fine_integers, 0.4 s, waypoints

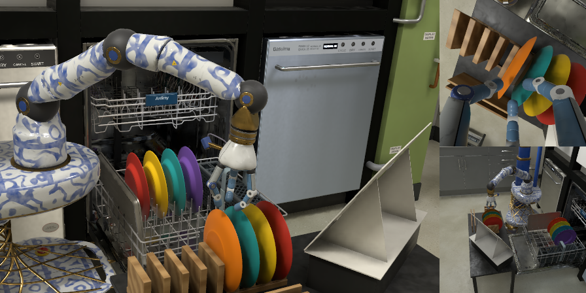R 394 -476 672, -14 1 -99, 99 -1 -14, 35, tips 0 -25 147, 22 13 147, -22 13 147. Base. Camera -203 -1510 1264, 45 82 -36, 89 -46 6
39403,-47567,67202,-21590,-21365,1421,3480,0,-2508,14685,2213,1314,14662,-2199,1268,14657,0,0,0

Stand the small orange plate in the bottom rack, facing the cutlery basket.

39151,-47623,65115,-21700,-21290,1439,3474,0,-2362,14685,2120,1213,14659,-2106,1217,14654,-4,-7,-1
